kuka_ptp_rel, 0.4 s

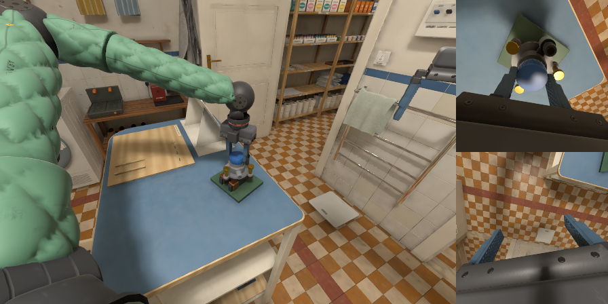R joints 111 50 -81 119 -66 105 -93, 598 -188 1215, 0 0 -100, 24 97 0, 110. L joints -51 129 50 126 105 -71 -118, 614 233 986, 0 0 -100, -4 -100 0, 51. Torso joints 596. Base. Head 26 36. Camera 140 39 1371, 73 35 -59, 44 -90 0

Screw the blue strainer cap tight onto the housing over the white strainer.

L: PTP_REL {A1 0.01, A2 0.02, A3 -0.03, A4 -0.04, A5 0.11, A6 -0.05, A7 -0.09}
L: GRIP(66.0)
